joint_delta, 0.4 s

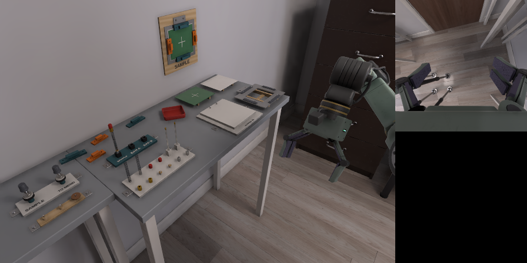R joints 56 94 -49 147 -56 78 17, 427 180 111, -1 50 -86, 99 -13 -9, 120. Torso joints 608. Base. Camera 279 695 567, 59 -56 -58, -71 -71 -3

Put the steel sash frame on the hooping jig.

R499500498499499499500500 B491449500
